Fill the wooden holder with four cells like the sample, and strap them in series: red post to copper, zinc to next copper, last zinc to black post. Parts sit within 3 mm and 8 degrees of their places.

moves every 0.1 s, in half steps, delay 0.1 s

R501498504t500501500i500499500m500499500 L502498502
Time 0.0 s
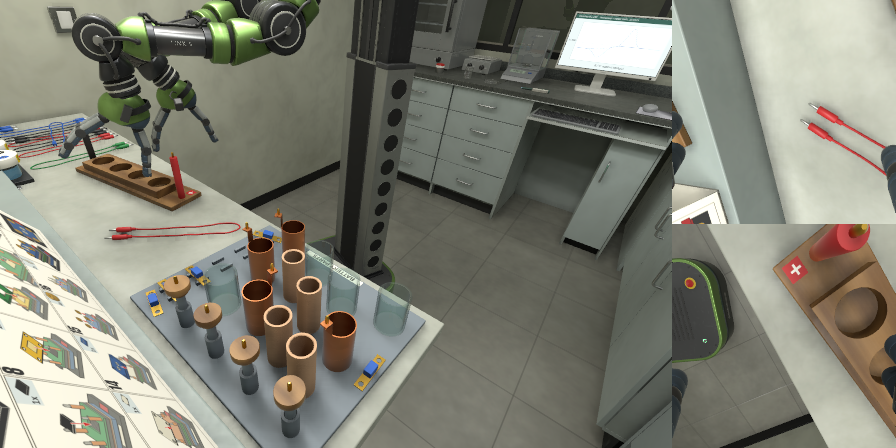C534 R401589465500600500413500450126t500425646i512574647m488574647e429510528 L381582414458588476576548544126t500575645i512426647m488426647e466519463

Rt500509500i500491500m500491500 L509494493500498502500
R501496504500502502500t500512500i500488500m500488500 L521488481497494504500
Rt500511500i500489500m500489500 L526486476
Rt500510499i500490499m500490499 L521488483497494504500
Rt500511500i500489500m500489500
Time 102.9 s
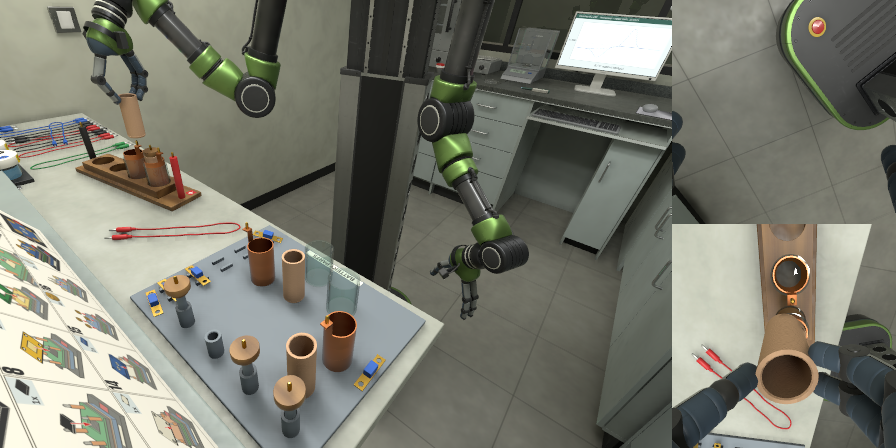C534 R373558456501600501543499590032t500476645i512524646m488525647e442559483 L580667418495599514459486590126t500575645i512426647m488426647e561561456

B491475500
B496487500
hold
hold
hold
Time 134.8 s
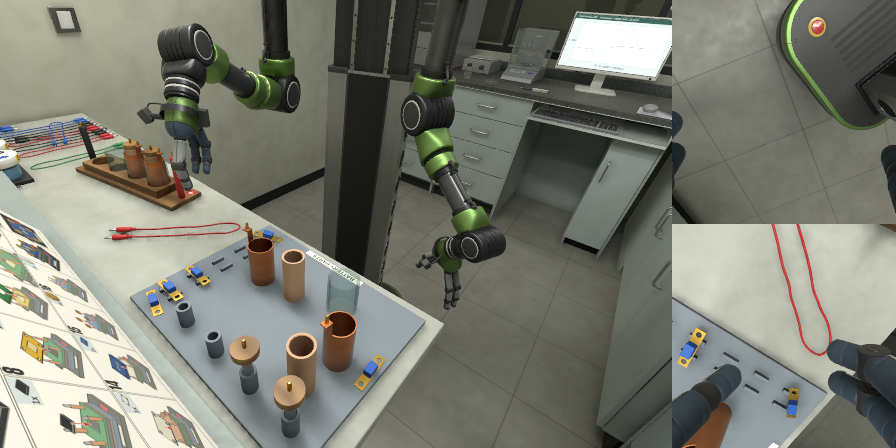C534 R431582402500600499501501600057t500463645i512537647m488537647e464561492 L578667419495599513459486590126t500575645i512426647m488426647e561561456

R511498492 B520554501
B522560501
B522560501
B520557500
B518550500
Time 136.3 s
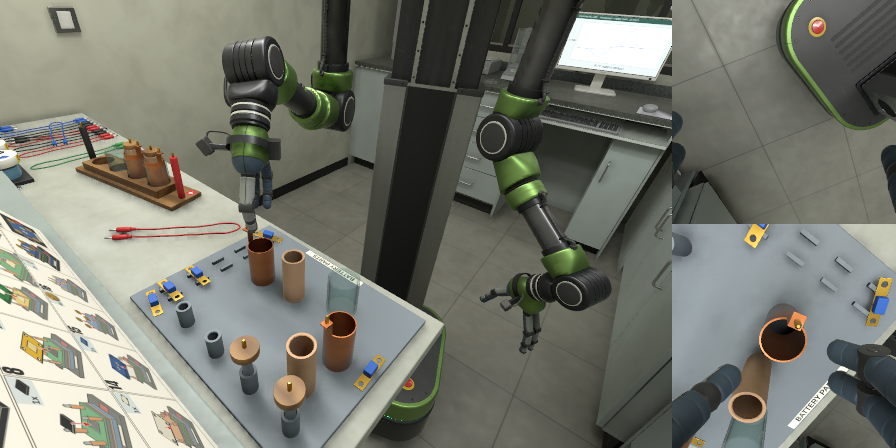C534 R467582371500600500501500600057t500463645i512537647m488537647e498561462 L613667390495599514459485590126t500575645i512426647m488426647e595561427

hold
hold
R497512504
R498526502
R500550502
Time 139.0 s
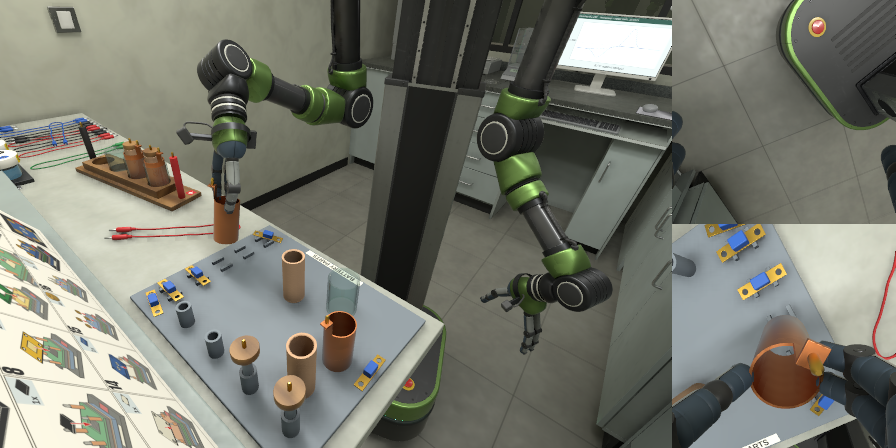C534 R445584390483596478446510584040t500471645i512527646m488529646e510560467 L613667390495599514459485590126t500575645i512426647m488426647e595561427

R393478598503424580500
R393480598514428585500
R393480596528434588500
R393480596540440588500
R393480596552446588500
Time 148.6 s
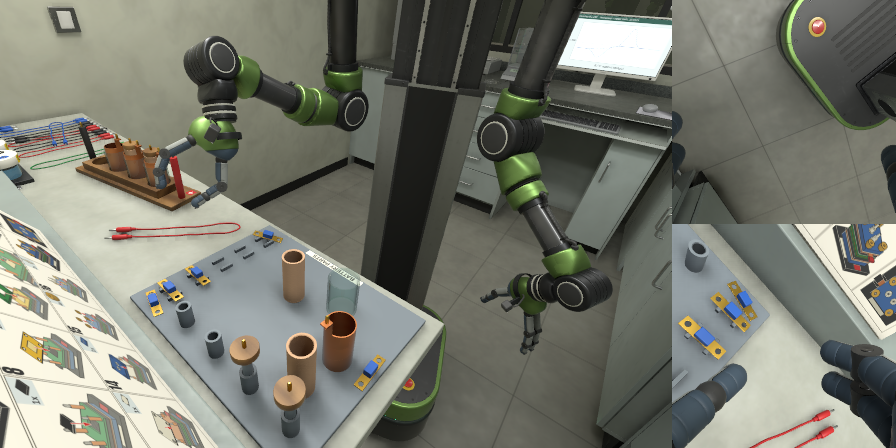C534 R432580381454571446417445497049t500466645i512532647m488532646e504561464 L613667390495599514459485590126t500575645i512426647m488426647e595561427

R595502390490526436500
R595502388498528437500
R595500388504530440500
R598500386511534443500
R598500386517536446500
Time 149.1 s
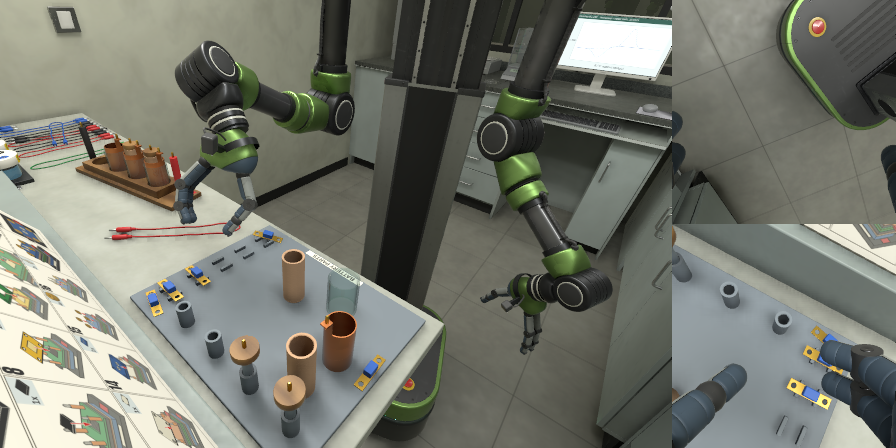C534 R452581359476584451403483517049t500466645i512532647m488532646e496561457 L613667390495599514459485590126t500575645i512426647m488426647e595561427

R598500386522540451500
R598500386528540456500
R598500386532542463500
R598500386535544469500
R600500387536546476500
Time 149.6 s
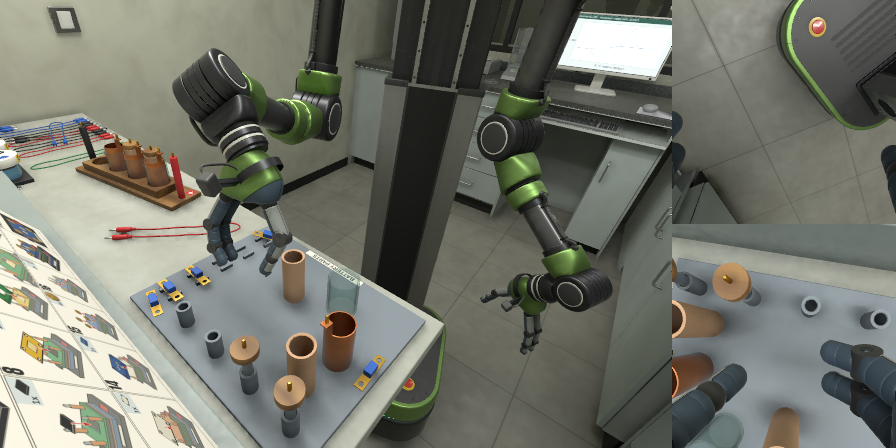C534 R471582337493595471410507543049t500466645i512532647m488532646e488559439 L613667390495599514459485590126t500575645i512426647m488426647e595561427

R597504388538546480500
R589514401535542485500
R574528417530536491500
R552538446521526495500
R529538470
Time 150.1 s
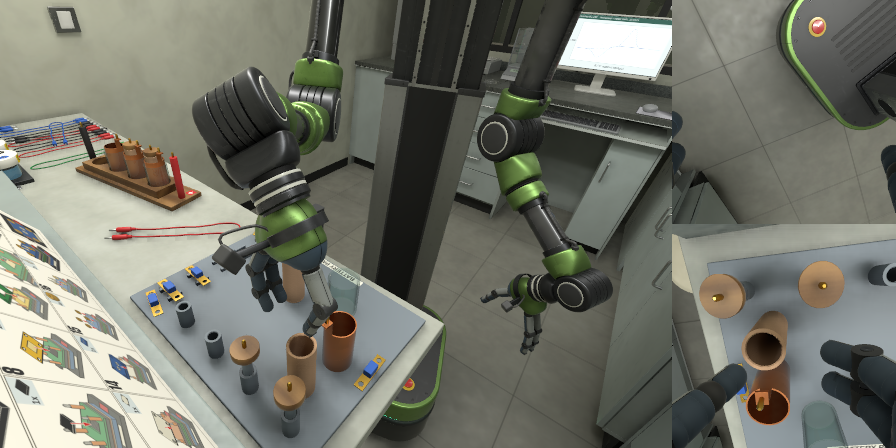C534 R489585317500600497427502568049t500466645i512532647m488532646e489551416 L614667389495599514459485590126t500575645i512426647m488426647e595561427

R512528490
R502514498500502500500
hold
R500502502
hold
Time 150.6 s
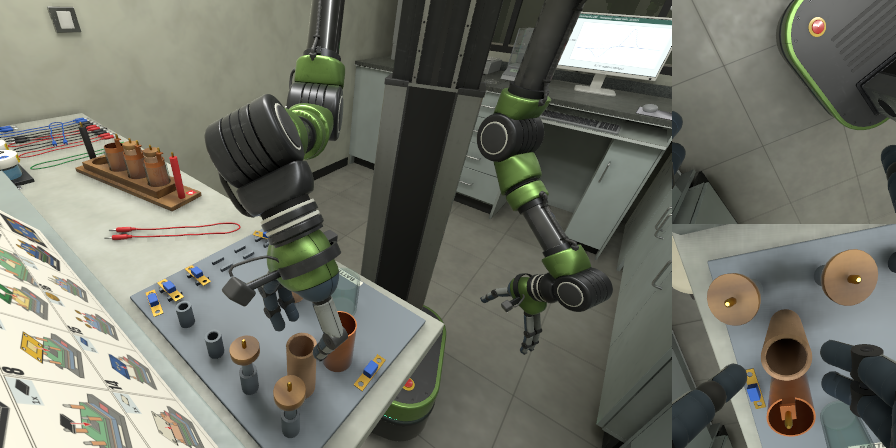C534 R491590315500600500430500571049t500466645i512532647m488532646e490549412 L614667390495599514459485590126t500575645i512426647m488426647e595561427

hold
R500498502
hold
R497498504
R495498503
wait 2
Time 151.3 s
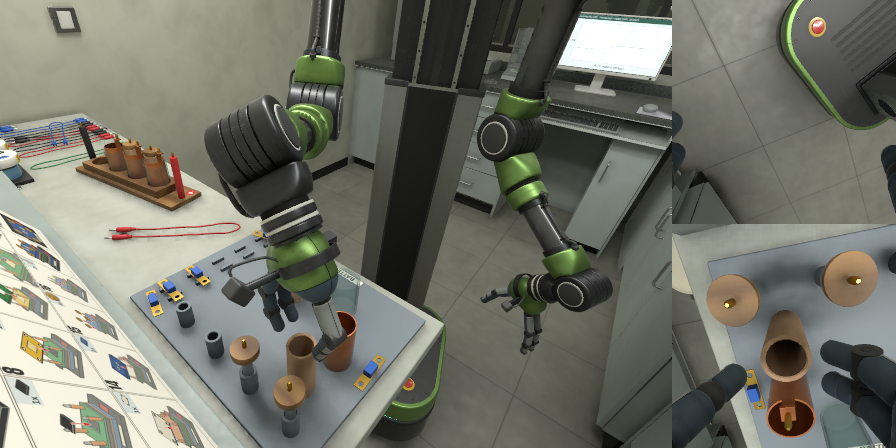C534 R491590315500600500430500571049t500466645i512532647m488532646e490549412 L614667390495599514459485590126t500575645i512426647m488426647e595561427

hold
R502514502
R502528502t500504500i500496500m500496500
R503540505i500495500
R501538504t500504500i500495500m500495500
R502526502t500504500i500495500m500496500
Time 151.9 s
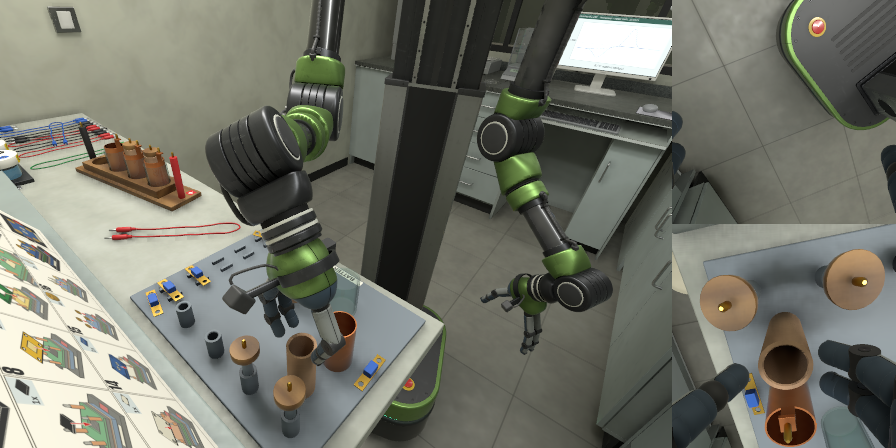C534 R491593315500600500430500571044t500469645i512530647m488530646e490550412 L614667390495599514459485590126t500575645i512426647m488426647e595561427

R500512502t500504500i500495500m500496500
Rt500504500i500495500m500496500
Rt500504500i500495500m500496500
Rt500499500i500500499m500496500
Rt500502500i500498500m500499500
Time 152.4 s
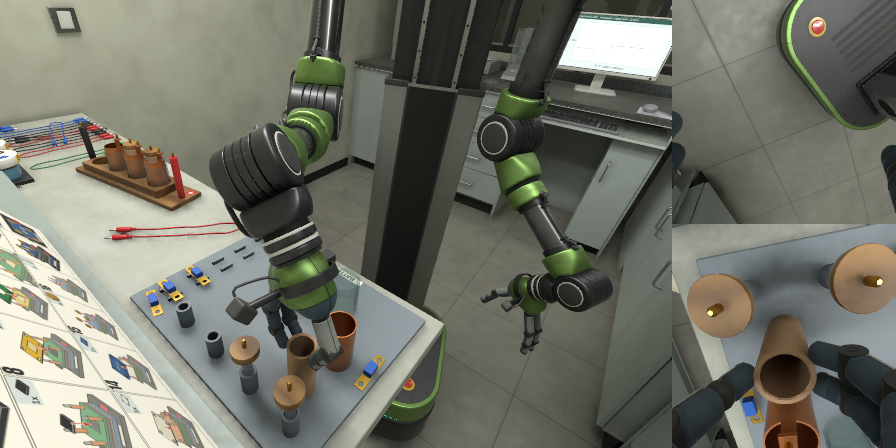C534 R491597315500600500430500571034t500473645i512524647m488525647e490550413 L614667390495599514459485590126t500575645i512426647m488426647e595561427

R500490502t500507498i500494498m500496499
R500472502t500513496i500490498m500493498
R490450511500502500500t500513496i500490497m500491497
R475430528500506500500t500513496i500489497m500490497
R452426555500512500500t500512497
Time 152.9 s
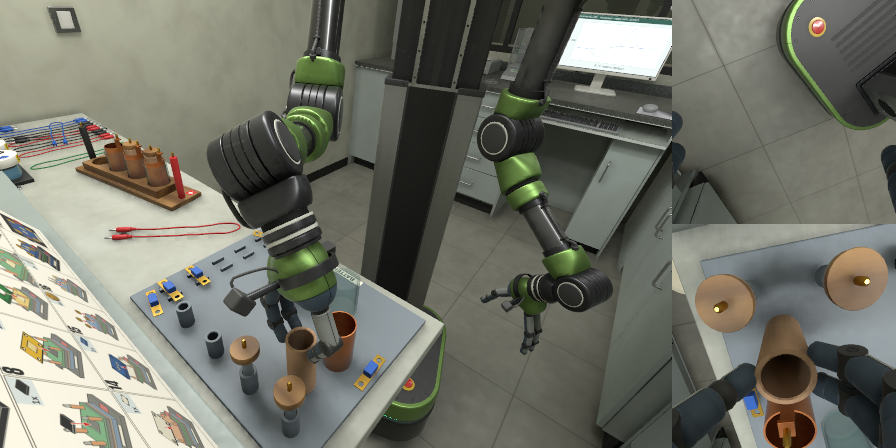C534 R490591316500600500431500572032t500475645i512524647m488524646e490550413 L614667389495599514459485590126t500575645i512426647m488426647e595561427

R430438582500518500500
R412454601500524500500
R403466612500526500500
R400470613500528500500
R400472615500526502500
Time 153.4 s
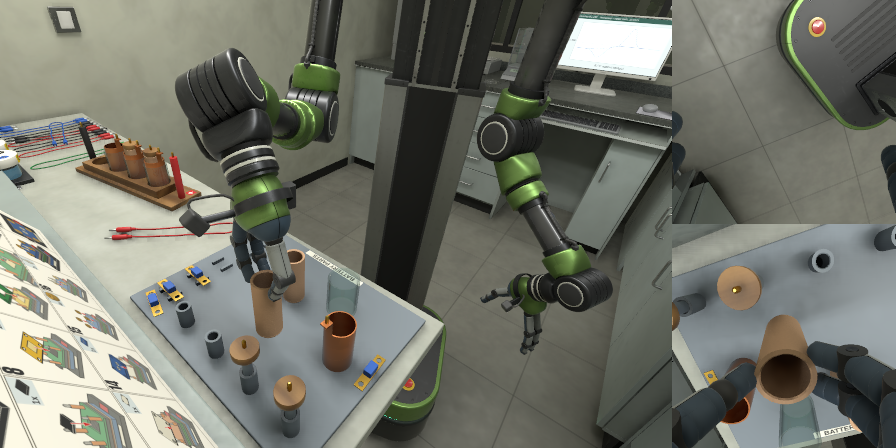C534 R476582332500600499441501581032t500475645i512523647m488524646e487555423 L614667390495599514459485590126t500575645i512426647m488426647e595561427

R400474613500526502500
R400474615500526502500
R400474615500528502500
R400472615500528502500
R400472613500528502500
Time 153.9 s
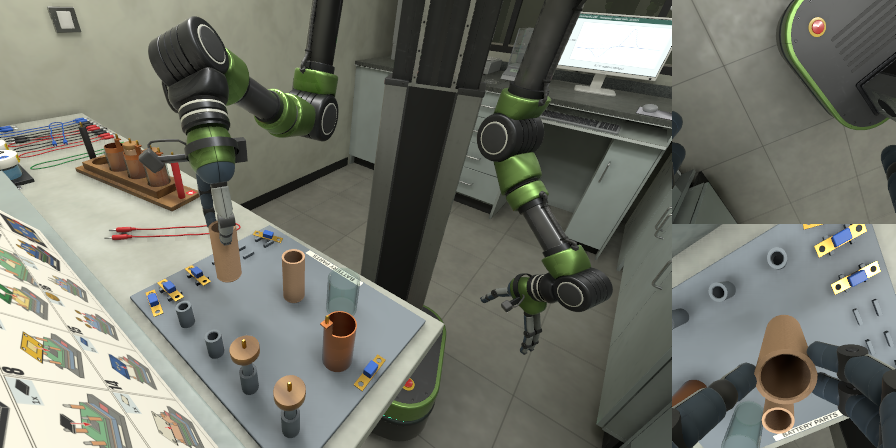C534 R456577354499600498457502590032t500475645i512523647m488524646e486559438 L613667390495599514459485590126t500575645i512426647m488426647e595561427

R400474613500526502500
R398474613500526502500
R398474613500526502500
R400472615500528502500
R400472615502528502500
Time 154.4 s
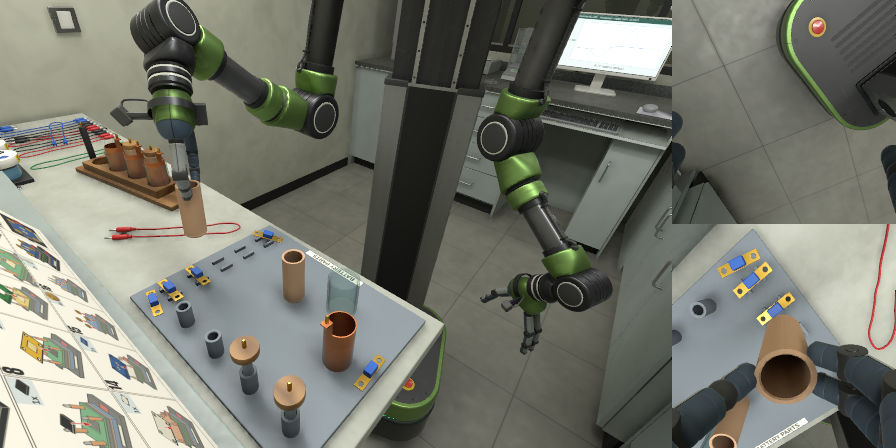C534 R436571376498600497474502596032t500475645i512523647m488524646e485560446 L613667390495599514459485590126t500575645i512426647m488426647e595561427

R400472613502528502500
R400474613502526502500
R400474613502526502500
R400472613502526502500
R400472615502528502500
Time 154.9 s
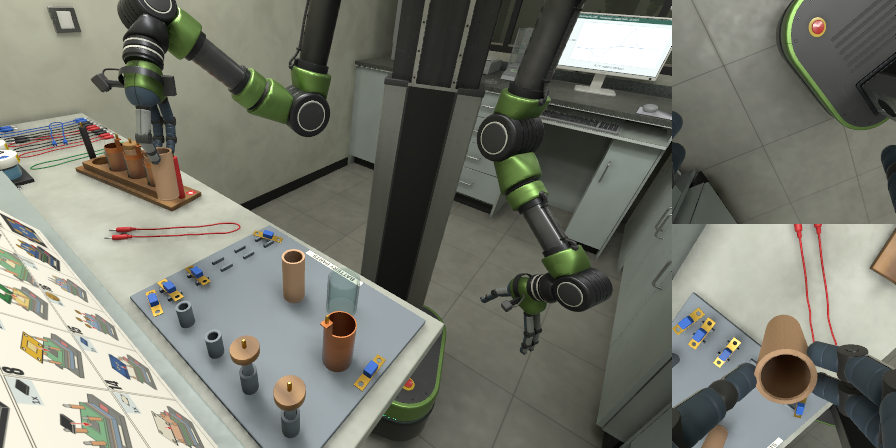C534 R414566401497600498494502600032t500475645i512523647m488524646e479559450 L613667390495599514459485590126t500575645i512426647m488426647e595561427

R400472615502528502500
R400472613502528502500
R400472613502526500500
R400472613502526500500
R400472613502526498500
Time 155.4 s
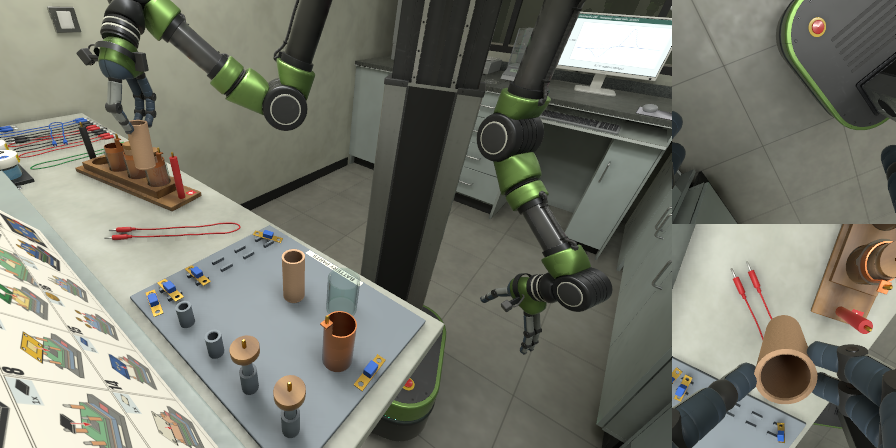C534 R396561421496600499511502599032t500475645i512523647m488524646e470557452 L613667390495599514459485590126t500575645i512426647m488426647e595561427

R402470614502528498500
R402470614502528498500
R402470614502528498500
R402472614500526498500
R405476610500526498500
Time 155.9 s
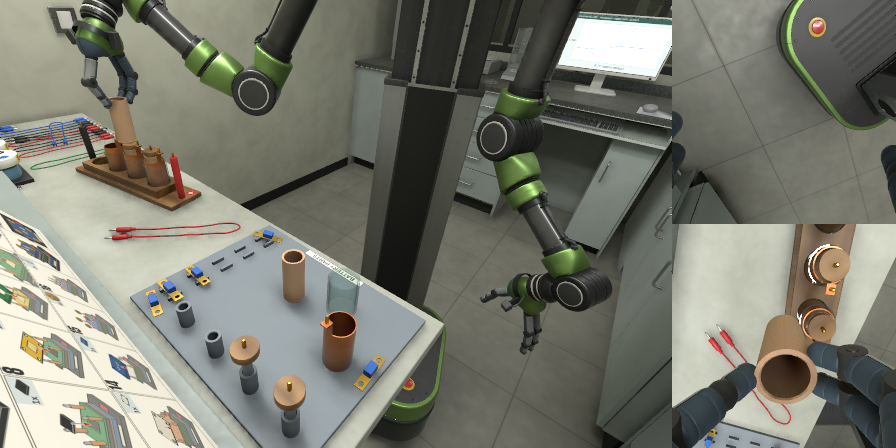C534 R376556443498600500529500596032t500475645i512523647m488524646e454551458 L613667390495599514459485590126t500575645i512426647m488426647e595561427

R412484601500524498500
R432498582502520498500
R456514556
R479520531
R492516513
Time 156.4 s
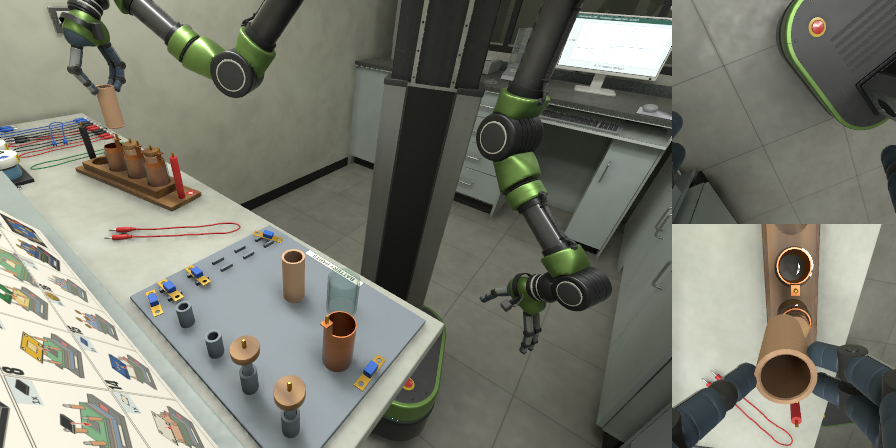C534 R360556461501600501542499591032t500475645i512523647m488524646e441544465 L613667390495599514459485590126t500575645i512426647m488426647e595561427

R499506504500502502500
hold
hold
hold
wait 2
R506498499
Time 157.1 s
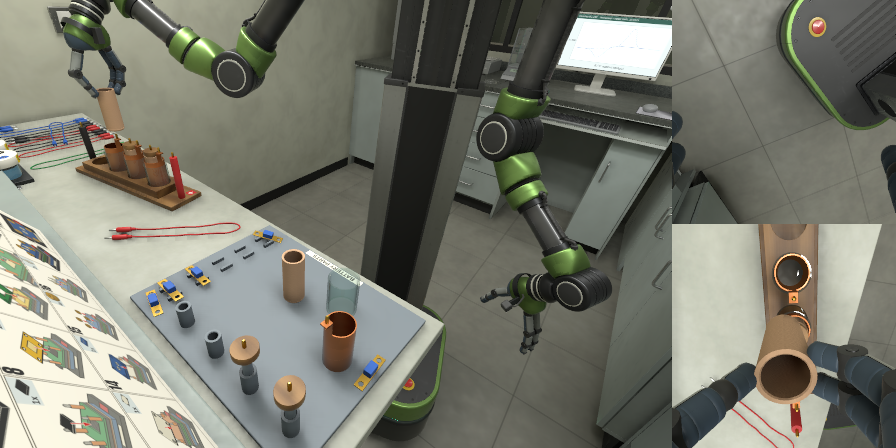C534 R360557461500600500543500590032t500475645i512523647m488524646e442544466 L613667390495599514459485590126t500575645i512426647m488426647e595561427

hold
hold
hold
hold
B499496500
B495485499
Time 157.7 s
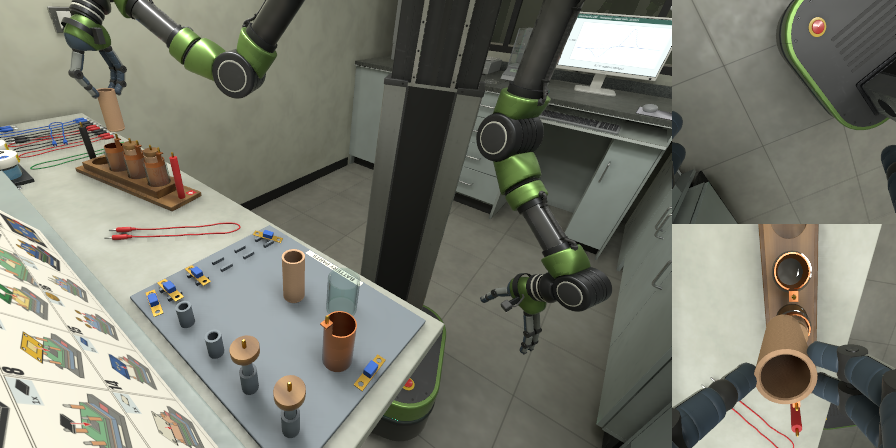C534 R360557461500600501543500590032t500475645i512523647m488524646e442544466 L613667390495599514459485590126t500575645i512426647m488426647e595561427

B490473498
B487466498
B488470498
B493482499
hold
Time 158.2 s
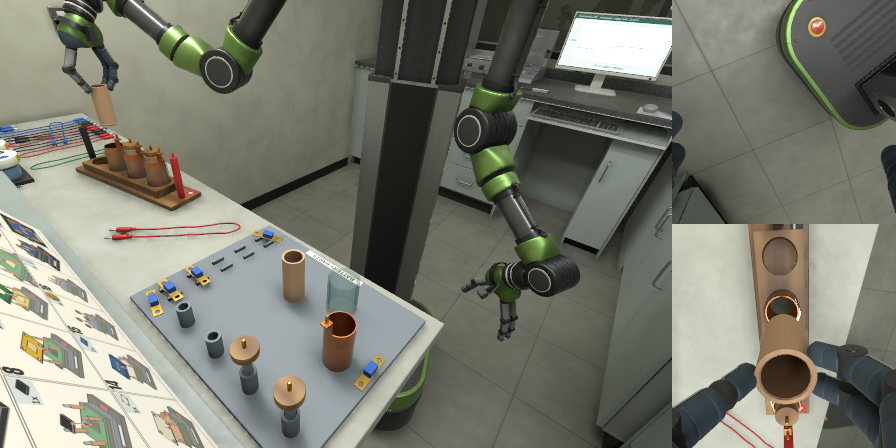C534 R349558473500600500544500590032t500475645i512523647m488524646e433544475 L602667399495599513459486590126t500575645i512426647m488426647e585561435

hold
hold
hold
hold
hold
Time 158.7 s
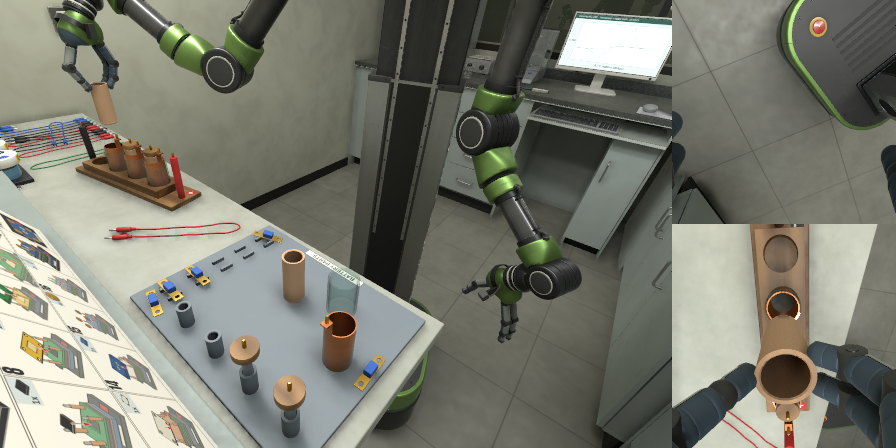C534 R351557470500600501543499590032t500475645i512523647m488524646e432544475 L603668398495599514459485590126t500575645i512426647m488426647e584561436

hold
hold
hold
hold
hold
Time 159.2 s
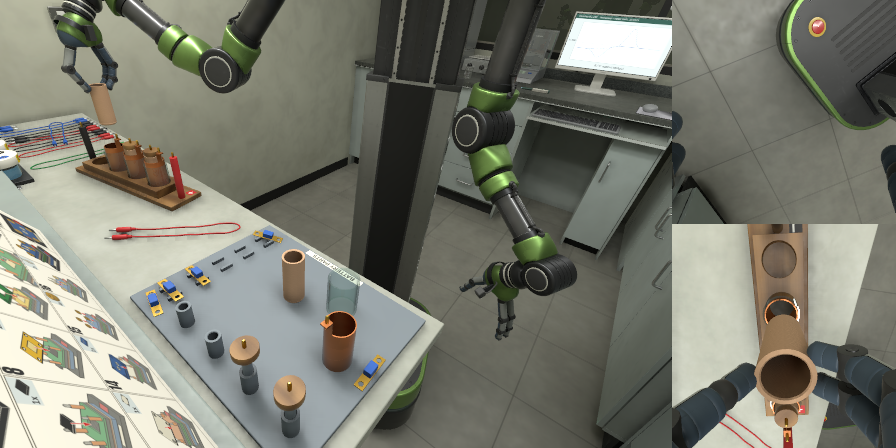C534 R350557472500600500544500590032t500475645i512523647m488524646e432544476 L602667399495599514459485590126t500575645i512426647m488426647e584561436

hold
hold
R496506501502500500500
R492514501502500498500
R490520498
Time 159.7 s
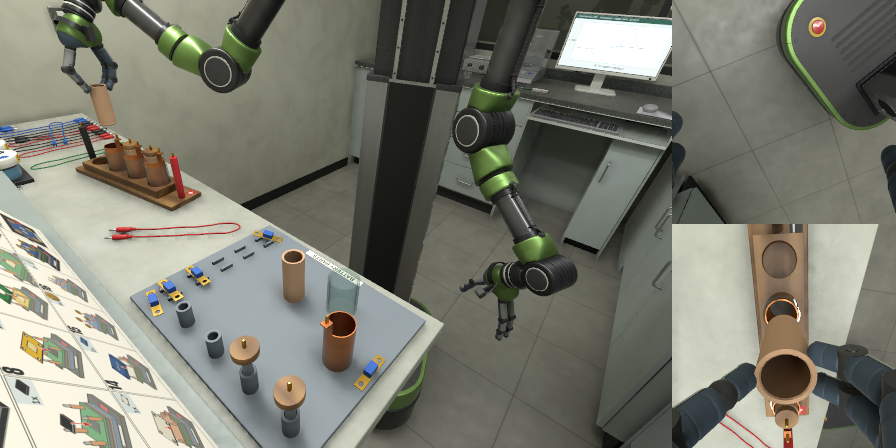C534 R349558472500600501544499590032t500475645i512523647m488524646e431544475 L602667399495599514459485590126t500575645i512426647m488426647e584561436

R494524499
R498528500502500500500
R500532502 L502500500
R502536502
R502544500
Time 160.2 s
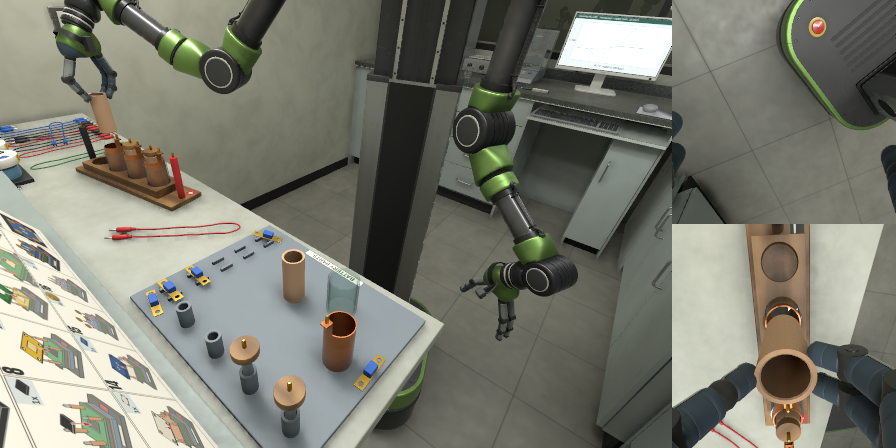C534 R347565472501600502544498590032t500475645i512523647m488524646e432545475 L602667399495599514459485590126t500575645i512426647m488426647e584561436

R504562501
R504578501
R504592501
R504598501
R504594501
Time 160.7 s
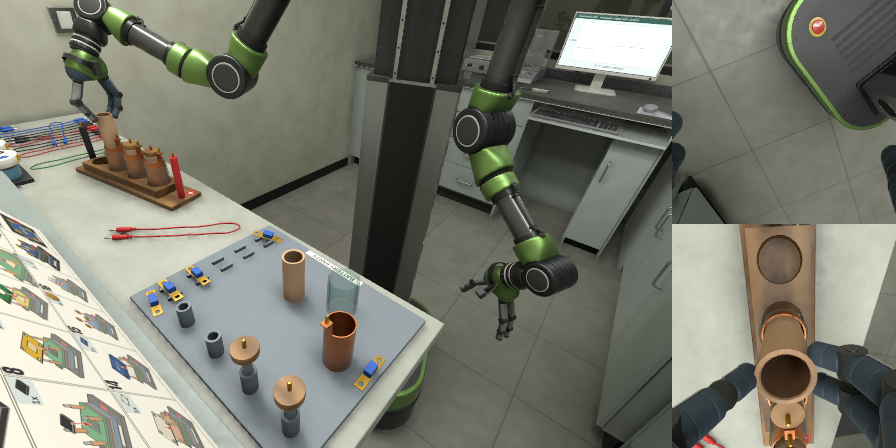C534 R348578471501600502543498590032t500475645i512523647m488524646e436547474 L602667399495599514459485590126t500575645i512426647m488426647e584561436

R502582502
R502564502
R502546502
R504526501
R504512501
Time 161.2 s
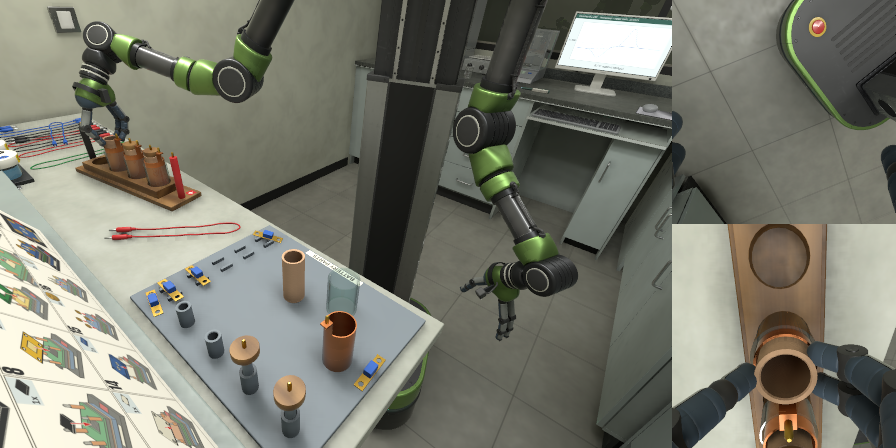C534 R348593472501600502544498590032t500475645i512523647m488524646e439549474 L602667399495599514459485590126t500575645i512426647m488426647e584561436

hold
hold
R502502500t500508498i500492498m500492498
Rt500503499i500497499m500497499
Rt500499500i500501500m500501500
Rt500498500i500502500m500502500
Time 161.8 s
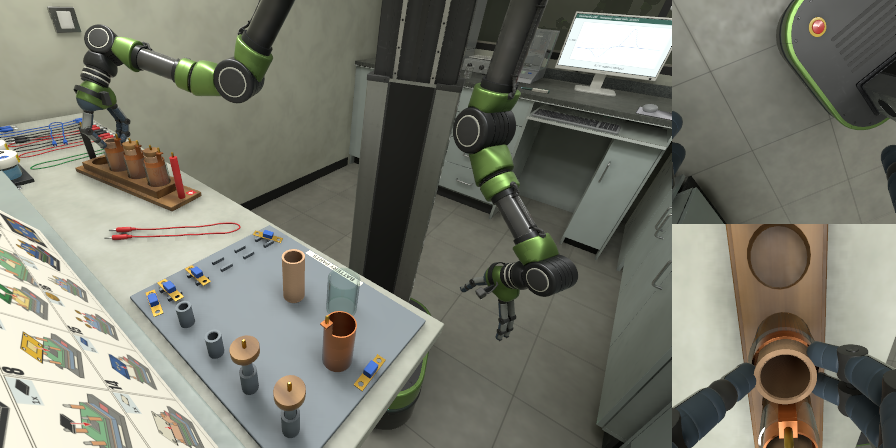C534 R348594472501600502544497590033t500474645i512523646m488524646e440549474 L602667399495599514459485590126t500575645i512426647m488426647e584561436

Rt500497500i500504500m500504500
Rt500496500i500505500m500505500
Rt500494500i500509500m500508500
Rt500496500
Ri500504500
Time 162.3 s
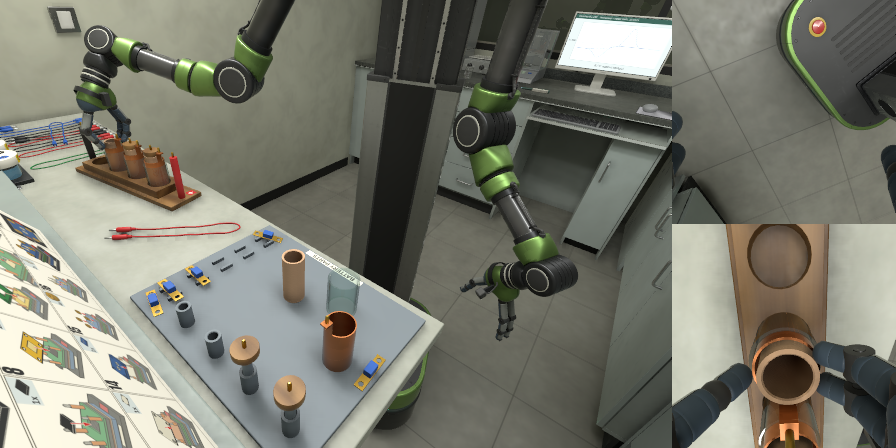C534 R348594471501600502544497590043t500469645i512528646m488529646e440549474 L602667399495599514459485590126t500575645i512426647m488426647e584561436

hold
R504496503m500500501
Rt500503501i500497501m500497501
Rt500504500i500496500m500496500
Rt500504500i500495500m500495500
Rt500505500i500495500m500495500
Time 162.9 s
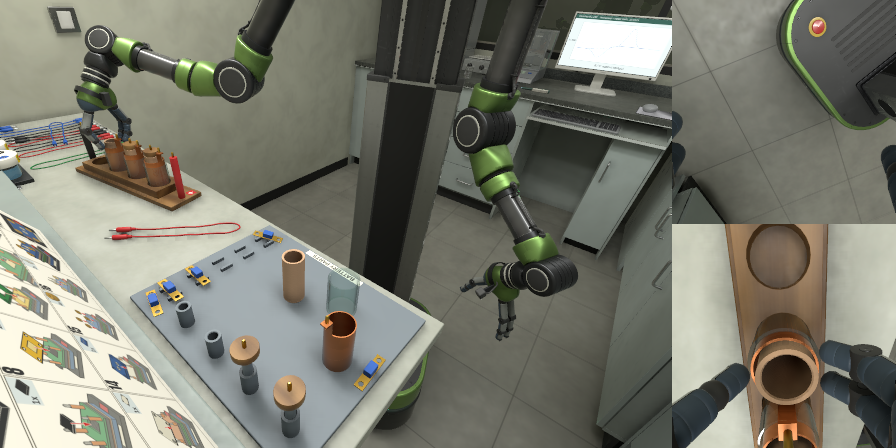C534 R348594472501600502544498590045t500469645i512531647m488531647e440549474 L602667399495599514459485590126t500575645i512426647m488426647e584561436

Rt500505500i500495500m500495500
Ri500495500m500495500
Rt500505500i500495500m500495500
Rt500501500i500499500m500499500
Rt500506498i500497499m500496499
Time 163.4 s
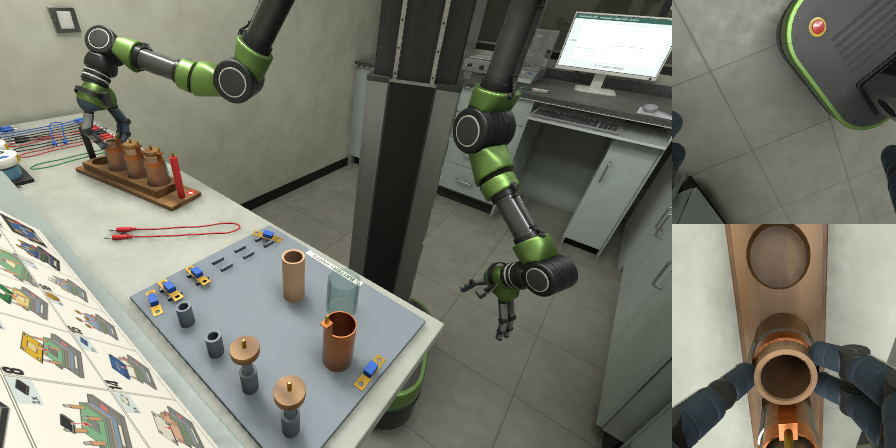C534 R348594472501600502544498590034t500474646i512525647m488525647e440549474 L602667399495599514459485590126t500575645i512426647m488426647e584561436

Rt500510497i500493498m500493498
Rt500514495i500490497m500490497
Rt500512496
Rt500512496i500490497m500489497
Ri500489497
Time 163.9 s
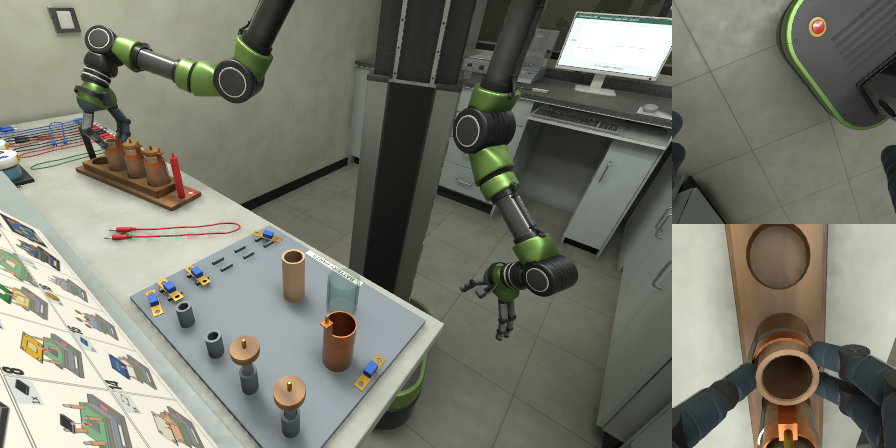C534 R348594472501600502544498590032t500476645i512524646m488525647e440549474 L602667399495599514459485590126t500575645i512426647m488426647e584561436

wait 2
R502492502
R504488503
R504488499
hold
R505498497
R504502499
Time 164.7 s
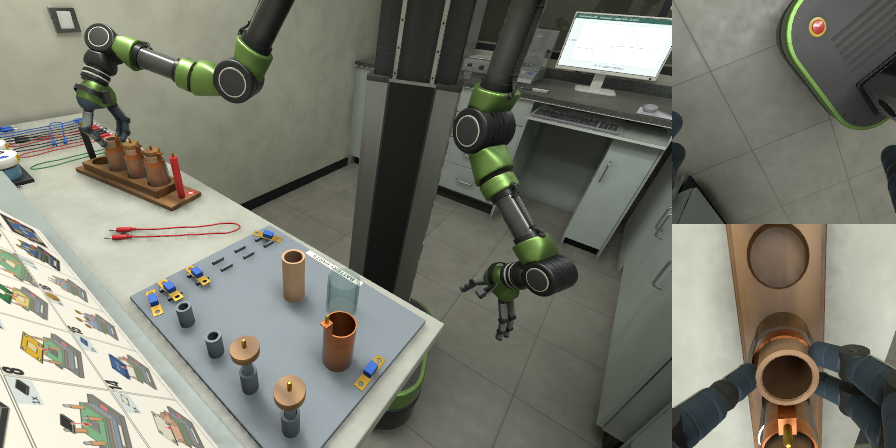C534 R348593472501600502544498590032t500476645i512524646m488525647e440549474 L602667399495599514459485590126t500575645i512426647m488426647e584561436

R504504499
R504504501
hold
hold
hold
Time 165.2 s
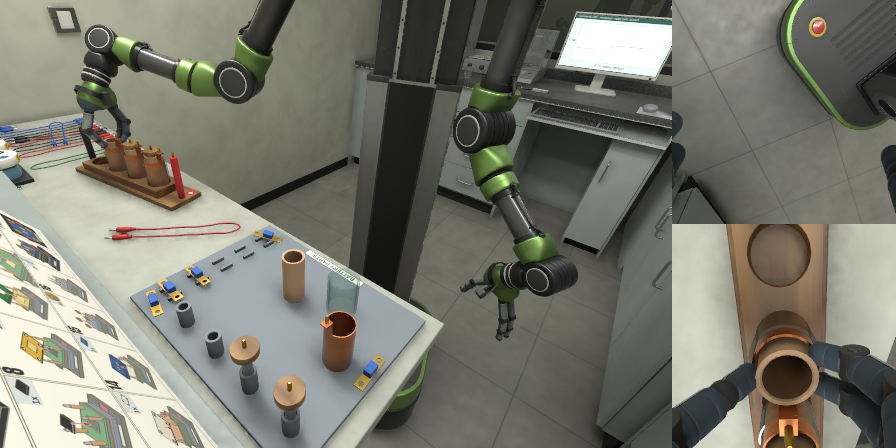C534 R348594471501600502544498590032t500476645i512524646m488525647e440549474 L602667399495599514459485590126t500575645i512426647m488426647e584561436

hold
R502500500
hold
hold
R502502500t500506499i500495499m500494499
Rt500501500i500500501m500500501
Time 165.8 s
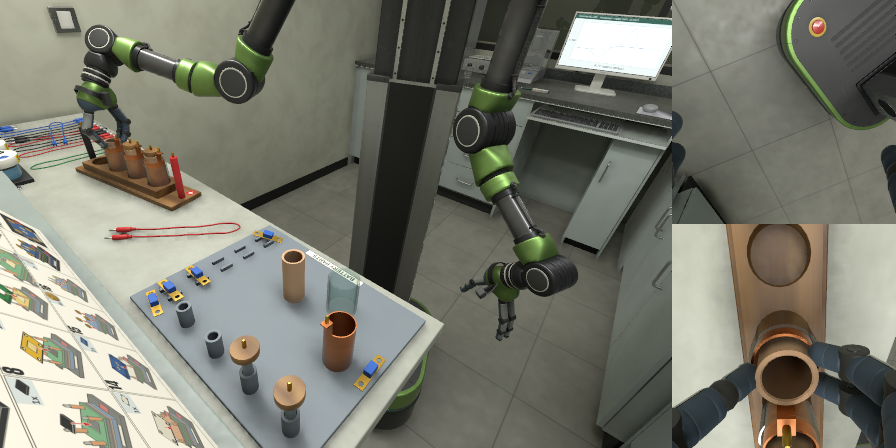C534 R348594471501600502544497590032t500476645i512524646m488525647e440549474 L602667399495599514459485590126t500575645i512426647m488426647e584561436

Rt500499500i500502500m500502500
Rt500498499i500503500m500503499
Rt500497499i500504500m500504499
R502502502t500494500i500507501m500506500
Rt500494501i500509501
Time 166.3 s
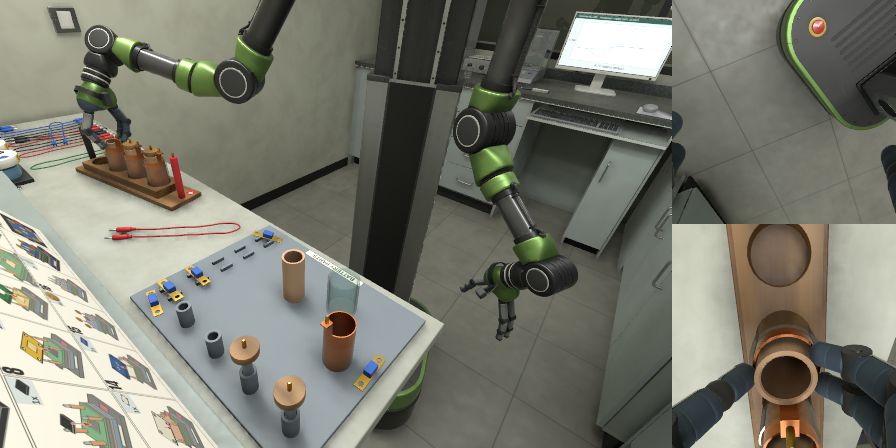C534 R348594471501600503544497590037t500473644i512525646m488527646e440549474 L602667399495599514459485590126t500575645i512426647m488426647e584561436

Ri500509501
hold
Ri500501500
Ri500499500
R502496502
R500496502t500505500i500495500m500495500
Ri500495500
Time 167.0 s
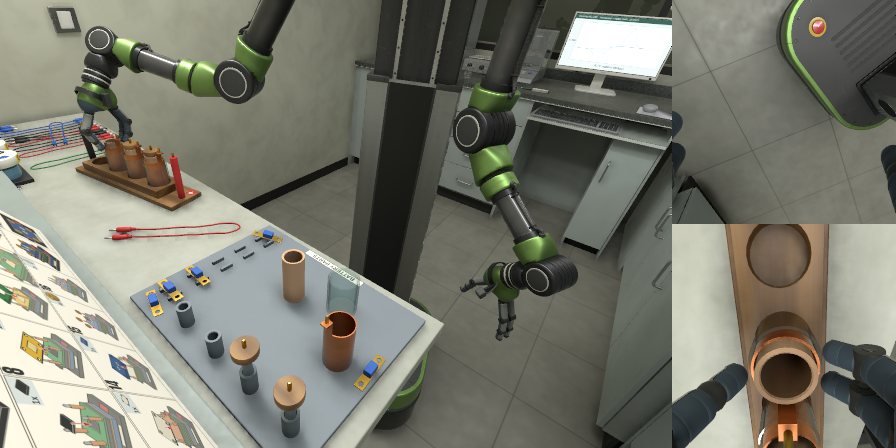C534 R348594471501600502544498590049t500467645i512533647m488532647e440549474 L602667399495599514459485590126t500575645i512426647m488426647e584561436

R500496502t500505500i500495500m500495500
Rt500505500i500495500m500495500
Rt500505500i500495500m500495500
Rt500505500i500495500m500495500
Rt500499500i500495500m500499500
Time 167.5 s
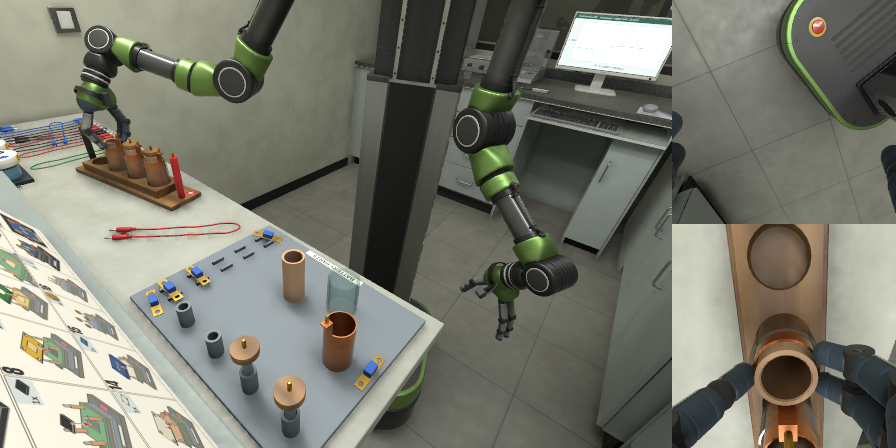C534 R347594472501600502544498590035t500474646i512526647m488526647e439549474 L602667399495599514459485590126t500575645i512426647m488426647e584561436

Rt500499500i500498500
Rt500506498i500497499m500495498
Rt500513496i500495498m500492497
Rt500516495i500491497m500489497
Rt500514496
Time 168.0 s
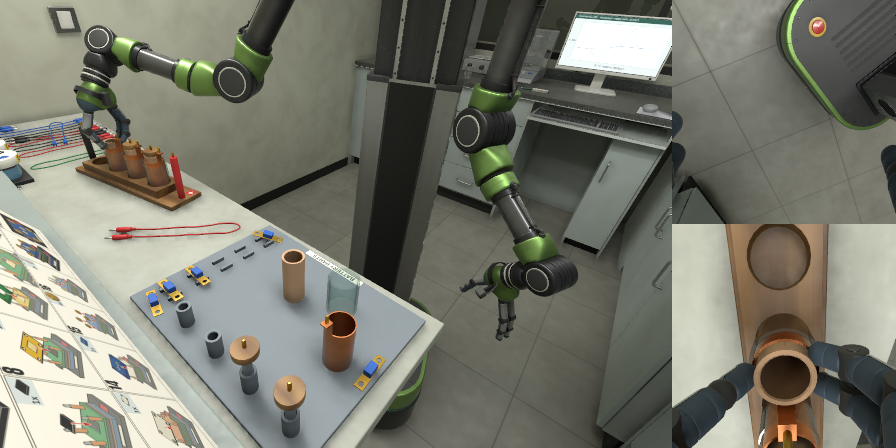C534 R347594472501600502544498590033t500475645i512524647m488525646e439549474 L602667399495599514459485590126t500575645i512426647m488426647e584561436

Ri500490497
Rt500512497m500488497
hold
hold
R502494500
